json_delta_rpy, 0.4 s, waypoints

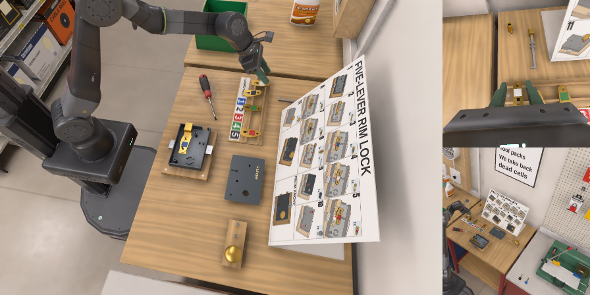R 689 285 962, 55 0 -83, 1 -100 0, 41. Base. Camera 681 -398 1672, -12 46 -88, 98 18 -4

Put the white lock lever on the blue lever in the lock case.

{"arm": {"position": {"x": -1.7, "y": -1.7, "z": -33.5}, "rotation": {"roll": 0.3, "pitch": -0.3, "yaw": 0.9}}, "base": {"forward": -0.1, "left": -0.1, "turn_left": 0.0}}
